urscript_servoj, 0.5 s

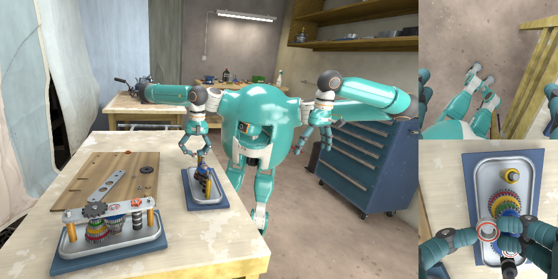R joints 102 75 -58 123 100 -96 -46, 426 -193 130, 1 0 -100, -48 88 -1, 19, tips 0 -19 130, 12 16 131, -12 16 131. L joints 115 89 -56 131 -62 101 26, 358 231 217, 0 1 -100, 69 -73 0, 126, tips 0 75 145, 12 -74 147, -12 -74 147. Torso joints 383. Base. Camera 1170 75 503, -90 -26 -36, -30 95 7
servoj([1.7866, 1.3131, -1.0094, 2.1530, 1.7435, -1.6790, -0.7996]) # right
rq_move(217) # right
set_thumb([0.000, -0.019, 0.130]) # right
set_index([0.012, 0.016, 0.131]) # right
set_middle([-0.012, 0.016, 0.131]) # right
servoj([2.0084, 1.5535, -0.9761, 2.2811, -1.0778, 1.7544, 0.4619]) # left
rq_move(0) # left
set_thumb([0.000, 0.075, 0.145]) # left
set_index([0.012, -0.074, 0.147]) # left
set_middle([-0.012, -0.074, 0.147]) # left
set_torso([0.383])
set_base([0.000, 0.000, 0.0000])

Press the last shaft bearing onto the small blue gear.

servoj([1.8132, 1.2297, -1.0204, 2.1668, 1.7414, -1.6866, -0.7022]) # right
rq_move(247) # right
set_thumb([0.000, -0.010, 0.125]) # right
set_index([0.012, 0.008, 0.127]) # right
set_middle([-0.012, 0.008, 0.126]) # right
servoj([2.0009, 1.5542, -0.9796, 2.2832, -1.0827, 1.7485, 0.4598]) # left
set_torso([0.385])
